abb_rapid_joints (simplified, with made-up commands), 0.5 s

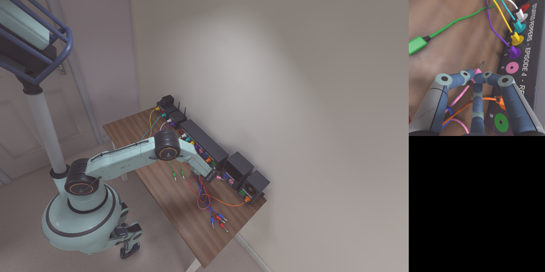R joints 29 52 85 -118 -60 104, 551 -121 844, 32 65 -69, 94 -9 34, 5, tips 0 -13 147, 2 2 141, -11 9 147. Torso joints 269. Base. Camera -31 -554 1889, 56 41 -72, 72 -67 18
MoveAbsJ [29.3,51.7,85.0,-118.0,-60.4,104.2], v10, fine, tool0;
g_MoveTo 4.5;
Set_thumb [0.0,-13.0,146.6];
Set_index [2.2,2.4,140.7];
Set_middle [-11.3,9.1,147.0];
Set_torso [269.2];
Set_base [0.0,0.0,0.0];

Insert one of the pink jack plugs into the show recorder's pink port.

MoveAbsJ [27.7,44.9,103.0,-90.5,-51.2,93.5], v300, fine, tool0;
g_MoveTo 0.0;
Set_thumb [0.0,3.1,138.0];
Set_index [-7.3,-4.5,134.2];
Set_middle [9.2,-5.5,132.5];
Set_base [0.2,0.0,0.0];
